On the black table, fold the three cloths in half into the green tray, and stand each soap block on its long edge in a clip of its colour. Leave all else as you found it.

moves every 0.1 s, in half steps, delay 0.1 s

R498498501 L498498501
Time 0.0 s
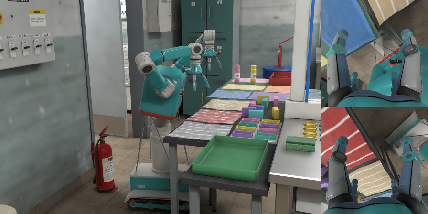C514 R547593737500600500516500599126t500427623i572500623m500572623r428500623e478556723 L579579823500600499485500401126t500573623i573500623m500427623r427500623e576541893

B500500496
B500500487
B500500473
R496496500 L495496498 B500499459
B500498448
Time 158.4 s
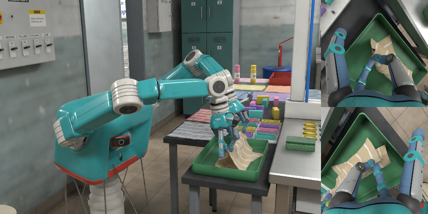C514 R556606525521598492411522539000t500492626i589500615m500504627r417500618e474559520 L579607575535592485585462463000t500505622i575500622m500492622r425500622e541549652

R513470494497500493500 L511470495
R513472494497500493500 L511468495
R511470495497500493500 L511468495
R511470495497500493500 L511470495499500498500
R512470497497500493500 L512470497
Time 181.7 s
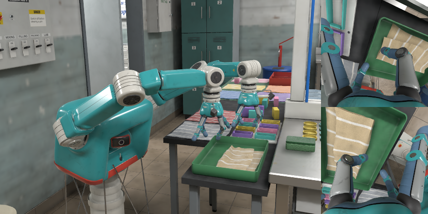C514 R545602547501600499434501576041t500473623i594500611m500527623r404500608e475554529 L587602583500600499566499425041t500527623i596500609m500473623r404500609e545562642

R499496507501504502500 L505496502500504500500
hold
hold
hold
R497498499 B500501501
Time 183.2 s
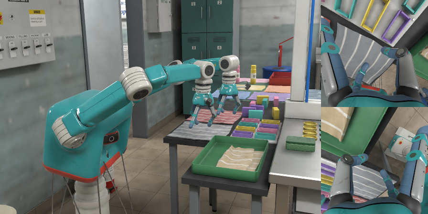C514 R541601588500600500418500558041t500473623i594500611m500527623r404500608e479554549 L573601633500600500582500442041t500527623i596500609m500473623r404500609e519563673

B477512580
B482514570
L501498497 B488516557
R499496498 L499498498 B495518542
L499498498
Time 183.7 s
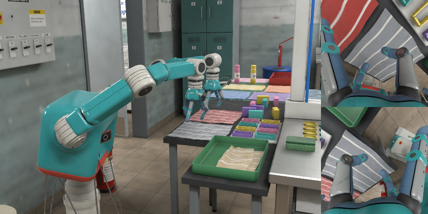C514 R536601610500600500410500543041t500473623i594500611m500527623r404500608e481554563 L560601661500600500590500457041t500527623i596500609m500473623r404500609e498563692

R499498498
L498496496
R495494498
L497496499
hold
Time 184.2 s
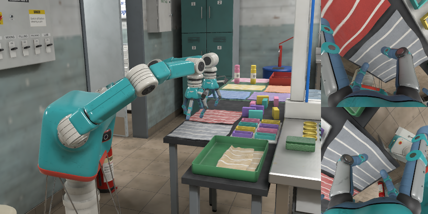C514 R536601614500600500408500540041t500473623i594500611m500527623r404500608e483554565 L559601666500600499592500460041t500527623i596500609m500473623r404500609e494563695

R500498500
hold
hold
R500506500 L498506501 B500500500
R501518502 L498518501
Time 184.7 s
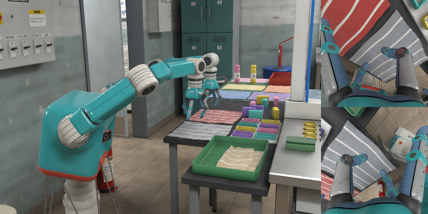C514 R537601614500600500408500540041t500473623i594500611m500527623r404500608e483554565 L559602665500600500592500460041t500527623i596500609m500473623r404500609e494563695

R498532505 L498530505
R507546501 L504546498
R509556500 L505556498
R502552504 L501550502
R500544504 L500542504
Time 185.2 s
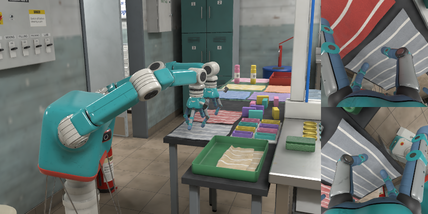C514 R538613615500600500408500540041t500473623i594500611m500527623r404500608e486558565 L559613665500600500592500460041t500527623i596500609m500473623r404500609e495566699

R502538504 L500538504
R502528504 L499530503
R499522503 L497522503
R499516503 L497514503
R498512501 L498512501
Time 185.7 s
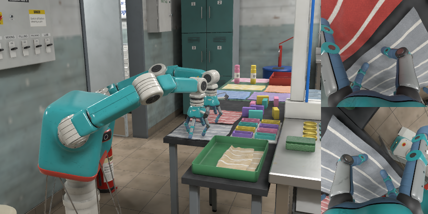C514 R539622616500600500408500540041t500473623i594500611m500527623r404500608e488562564 L560622666500600500592500460041t500527623i596500609m500473623r404500609e497570702

R498508501 L498508501
R497504499 L498504501
hold
hold
hold
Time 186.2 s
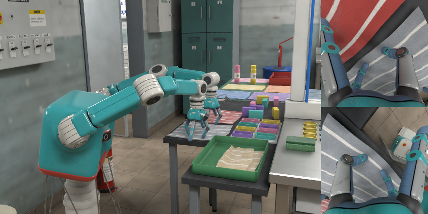C514 R539625616500600500408500540041t500473623i594500611m500527623r404500608e488563564 L560624666500600500592500460041t500527623i596500609m500473623r404500609e497571703

R498498501 L497498499
hold
R498500501 L497500499
R498500501 L498500501
R498500501 L498500501
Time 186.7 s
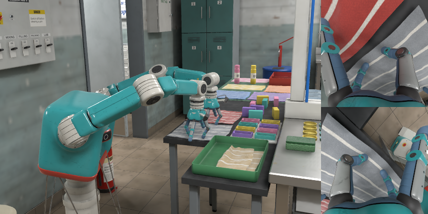C514 R539625616500600500408500540041t500473623i594500611m500527623r404500608e488563564 L560625666500600500592500460041t500527623i596500609m500473623r404500609e497571703

hold
R499498498
hold
hold
R498498501
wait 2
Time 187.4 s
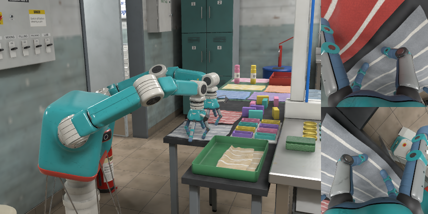C514 R539625616500600500408500540041t500473623i594500611m500527623r404500608e489563564 L560625666500600500592500460041t500527623i596500609m500473623r404500609e497571703

L500498500
R498498501 L500500500
hold
hold
hold
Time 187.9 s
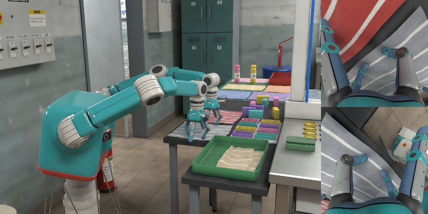C514 R539626616500600500408500540041t500473623i594500611m500527623r404500608e489563564 L560626666500600500592500460041t500527623i596500609m500473623r404500609e497571703

R497498499
R497500499 L497498499
hold
L498498501
hold
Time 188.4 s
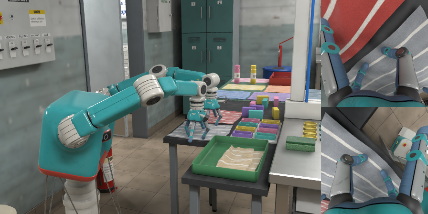C514 R539626616500600500408500540041t500473623i594500611m500527623r404500608e489563564 L560626666500600500592500460041t500527623i596500609m500473623r404500609e497571703

hold
Rt500499500
hold
L498498501
hold
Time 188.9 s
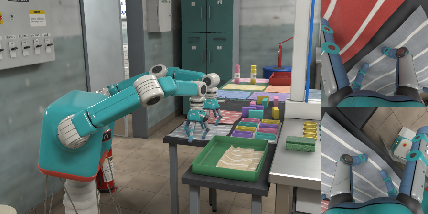C514 R539626616500600500408500540041t500472623i594500611m500527623r404500608e489563564 L560626666500600500592500460041t500528623i596500609m500473623r404500609e497571703

hold
Rm500501500 L498500501
Lt500500499
hold
hold
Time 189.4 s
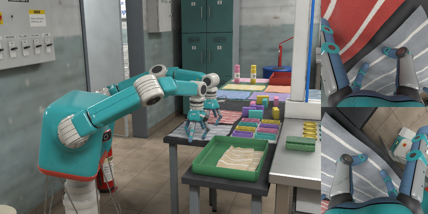C514 R539626616500600500408500540042t500472623i594500611m500528623r404500608e489563564 L560626666500600500592500460042t500528623i596500609m500473623r404500609e497571703

Lm500499501
Rm500501501
Rt500504500i503500498m500497500 Lt500499500m500503500
Rm500496500 Lt500495499i497500502m500508498r503500502
Rt500505500m500495500 Lt500493498i495500504m500510496r505500504
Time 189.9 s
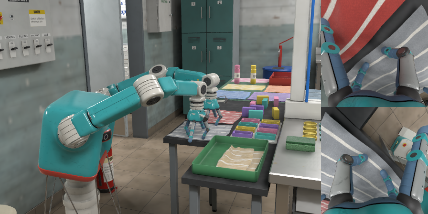C514 R539626616500600500408500540040t500473623i595500610m500527623r404500608e489563564 L560626666500600500592500460040t500528622i596500609m500474623r404500609e497571703

Rt500505500m500495500 Li495500504m500509497r505500504
Rt500506500m500495500 Lt500496499i495500504r505500504
Rt500506500m500495500 Li495500504r505500504
Rt500507499m500495500 Lt500502502i506500495m500496503r494500495
Rt500502499m500495500 Lt500500502i507500494m500498503r493500494
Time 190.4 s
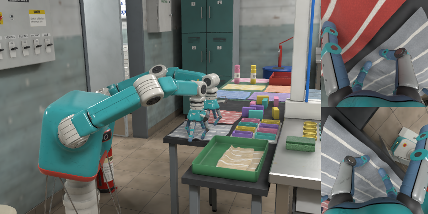C514 R539626616501600500408501540030t500478624i596500609m500521623r404500608e489563564 L560626666500600500592500460025t500521621i589500614m500483620r411500614e497571703

Rm500494500 Lt500499502m500499503
Rm500494500 Lt500498501m500502501
Rm500494500 Lt500496501m500503501
Rm500493499 Lt500495500m500504500
Rm500495499 Lt500495500m500505500
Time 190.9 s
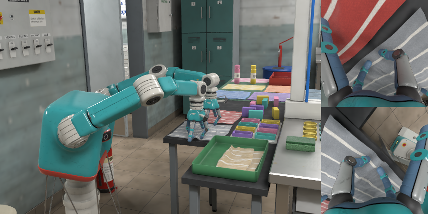C514 R538626616500600500408500540023t500479623i596500608m500516624r404500608e489563564 L560626666500600500592499460024t500520624i596500608m500482623r404500608e497571703

Rt500504499i499500501m500492497r501500501 Lt500494500m500506500
R502500499t500507498i495500504m500489495r505500504 Lt500497499m500505500
Lt500499499m500506500
Rt500505498i495500504r505500504 L496502502m500506500
Rt500504499i495500504m500496498r505500504 Lm500506499
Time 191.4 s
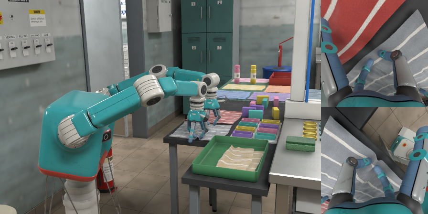C514 R539626616500600500408500540008t500485622i592500612m500506620r408500612e489563564 L560626666500600500592499460015t500517624i596500608m500489624r404500608e497571703

Ri495500504r505500504 Lm500506500
Ri494500504r506500504 Lt500499500m500503499
Rt500501500i494500504r506500504 Lt500495498i498500502m500508496r502500502
Ri495500503m500499500r506500504 Lt500492497i496500503m500511493r504500503
Rt500501500i495500503r505500503 Li495500504m500510494r505500504
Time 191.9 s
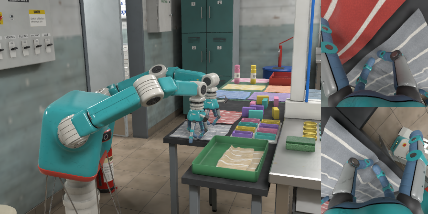C514 R539626616500600500408500540002t500488621i585500617m500503619r415500617e489563564 L559626667500600500592500460007t500515622i596500609m500494623r404500609e497571703

Lt500498501i501500499m500503503r499500499
Ri497500502m500498500 Lt500499502m500499505
Rt500501500i498500501r502500501 Lm500501505
Rt500502499 Lt500496501m500502502
Rm500498499 Lt500494500
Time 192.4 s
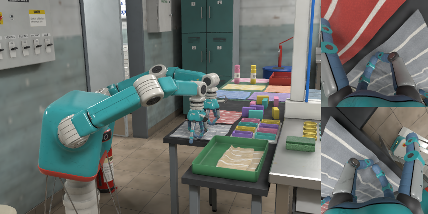C514 R539626616500600500408500540001t500488621i580500620m500502620r420500620e489563564 L560626666500600500592500460000t500512624i595500609m500501624r405500609e497571703

Ri499500500 L500498500t500493499
L498498501t500492499
Lt500491498
Rr501500500 Lt500490498
Lt500491497
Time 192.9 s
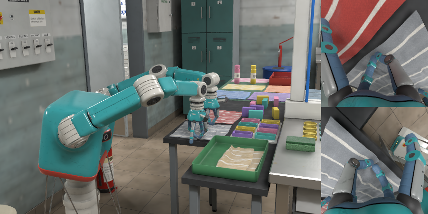C514 R539626616500600500408500540000t500488621i579500620m500502620r420500620e489563564 L560625666501600500592499460000t500509626i596500609m500499626r404500609e497571703

Lt500489494i499500501m500510495r501500501
R498496501 Lt500488493i496500503m500513493r504500503
L496500502i495500504r505500504
R498494501 L496496502t500490494i497500503m500510495r503500503
R500492500 Lt500492496i501500500m500504497r499500500
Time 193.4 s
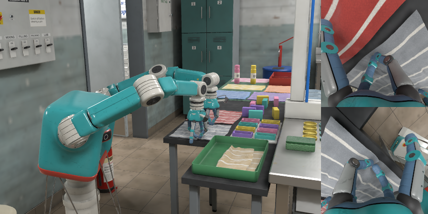C514 R539626616500600500408500540000t500488621i579500620m500502620r421500620e489563564 L560625666500600500592499460000t500508626i592500611m500500625r408500611e497571703

R500492500 L497494499t500502497i504500497m500491498r496500497
R498492501 L497492499t500501498m500489500
R498490501 Lt500503498i502500498m500490497r498500498
R498490501 L498494501i502500498
R498490501 Lt500505499m500492499r498500498
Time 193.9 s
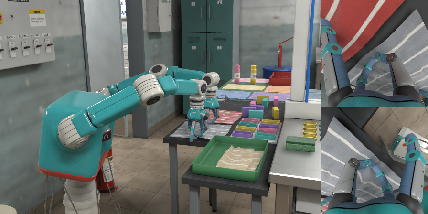C514 R539624616500600500408500540000t500488621i579500620m500502620r421500620e488563564 L560624666500600500592500460005t500510624i594500610m500492624r405500610e497570703

R498488501 Lm500496500
R498488501 Lt500508500m500491500r497500497
R498488501 Lt500503500m500497500
R500488500 Lt500508500m500491500
R499488498 Lt500501500m500498500
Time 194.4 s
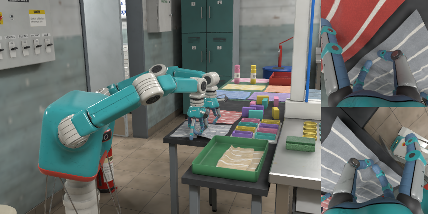C514 R539622616500600500408500540000t500488621i579500620m500502620r421500620e488562565 L560624667500600500592500460020t500517623i595500610m500484623r406500610e497570703

R497488499 Lt500507500m500492500
R498488501 L497496499t500502500m500498500
R498488501 Lt500507500m500492500
R498490501 Lt500502500m500498500
R498490501 Lt500506500m500493500
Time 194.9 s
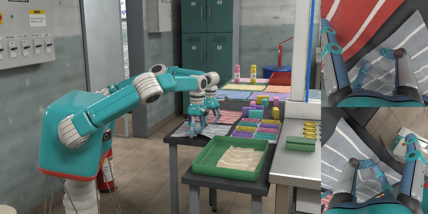C514 R539619616500600500408500540000t500488621i579500620m500502620r421500620e488561565 L559624666500600500592500460035t500524623i595500610m500476623r406500610e497570703

R498490501 Lt500502500m500498500
Lt500504500m500495500
R499494498 Lm500497500
hold
hold
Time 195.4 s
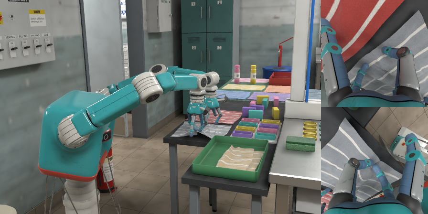C514 R539618616500600500408500540000t500488621i579500620m500502620r421500620e487561565 L559624666500600500592500460045t500529623i595500610m500471623r406500610e497570703

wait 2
L500500500
L497502499
L497504497
L497502499
L497502499
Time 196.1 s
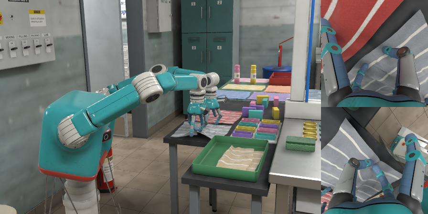C514 R539618616500600500408500540000t500488621i579500620m500502620r421500620e487561565 L559625666500600500592500460046t500530623i595500610m500470623r406500610e497571703

L497502499
hold
L499498498501500502500
hold
hold
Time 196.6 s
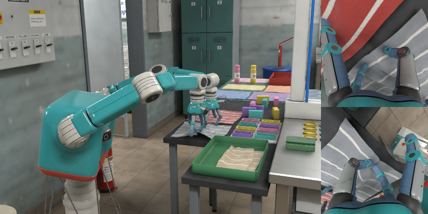C514 R539618616500600500408500540000t500488621i579500620m500502620r421500620e487561565 L559626666500600500592500460046t500529623i595500610m500470623r406500610e497571703

hold
Lt500496500i501500499m500505500r498500498
hold
hold
Lt500495500m500505500
Lm500505500
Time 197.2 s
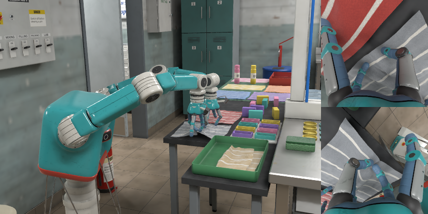C514 R539618616500600500408500540000t500488621i579500620m500502620r421500620e487561565 L559626666499600500592500460039t500527623i595500610m500474623r406500611e497571702

Lt500495500m500505500
Lt500494500m500505500
Lm500505500
Lt500494499m500505500
Lt500499499m500505500
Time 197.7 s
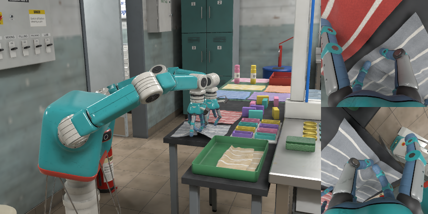C514 R539618616500600500408500540000t500488621i579500620m500502620r421500620e487561565 L559626666500600500592500460029t500523624i594500610m500481623r406500611e497571702

Lm500505500
R498496501 Lm500505500
Lm500506500
Lm500506499
Lm500507499
Lt500496499m500507497r498500498
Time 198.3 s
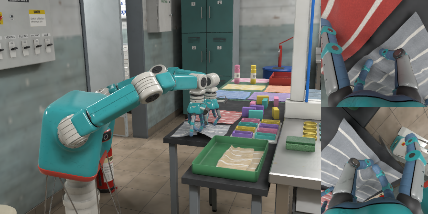C514 R539618616500600500408500540000t500488621i579500620m500502620r421500620e487561565 L559626666499600500592501460021t500522623i594500610m500487624r406500611e497571702

Lt500494498i499500501m500508495r501500501
Li497500502m500507496r502500502
L498498501i496500503r503500502
Lr503500502
Li495500504
Li494500504r504500503
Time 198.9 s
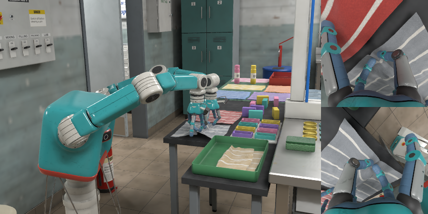C514 R539618616500600500408500540000t500488621i579500620m500502620r421500620e487561565 L559626666499600500592501460007t500516621i591500613m500495620r410500613e497571702

Li495500503r505500504
Li498500501
Li498500501r502500501
Li498500501r498500498
L499494498
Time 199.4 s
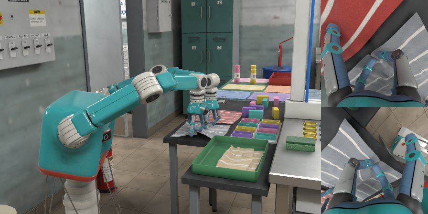C514 R539618616500600500408500540000t500488621i579500620m500502620r421500620e487561565 L559626666499600500592501460007t500516621i585500617m500496620r414500617e497571703

Li498500501r496500497
hold
L498498501t500499502i513500491m500499503r488500491
hold
Lt500498502m500500503
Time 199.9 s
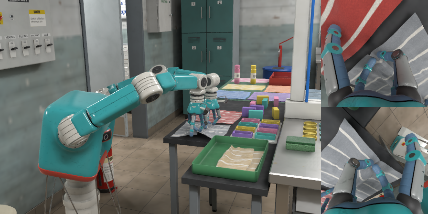C514 R539618616500600500408500540000t500488621i579500620m500502620r421500620e487561565 L559626666499600500592501460007t500516621i585500617m500495620r414500617e497571702

Lt500496501m500503502
Lt500495500m500505503
Lt500494500m500506502
Lt500494499
Lt500493499m500501499
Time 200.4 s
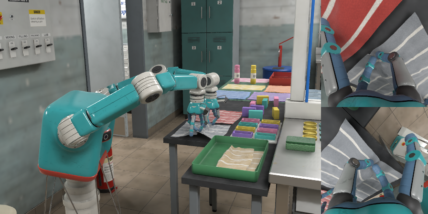C514 R539618616500600500408500540000t500488621i579500620m500502620r421500620e487561565 L559625666499600500592500460001t500512624i596500609m500498626r405500610e497571702

Lt500492498
Lt500494497m500508497r499500499
Lt500493496i497500502m500513495r502500501
Li495500504r503500503
Li495500504r504500503
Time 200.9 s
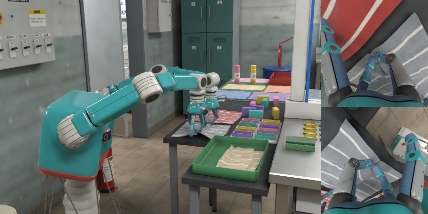C514 R539618616500600500408500540000t500488621i579500620m500502620r421500620e487561565 L559625666499600500592501460000t500510625i595500609m500497627r406500611e497571702

Li495500504
Lt500491495i495500504m500512494r502500501
Li494500504m500513494r504500503
Li495500503r506500504
Lt500490495i496500503
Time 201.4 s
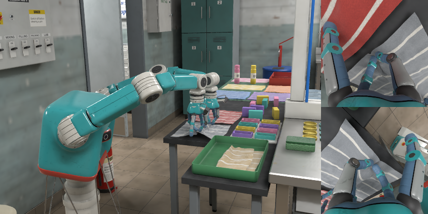C514 R539618616500600500408500540000t500488621i579500620m500502620r421500620e487561565 L559625666500600500592500460000t500511625i588500615m500498626r411500614e497571702

Li495500503
Li496500502r503500502
Li499500500r503500502
Li499500500
Li498500501
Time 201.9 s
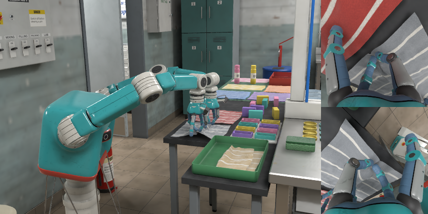C514 R539618616500600500408500540000t500488621i579500620m500502620r421500620e487561565 L559625666500600500592500460000t500511624i581500619m500498626r417500618e497571702

L500502500
L500498500
L497494499
L497492499
L500488500
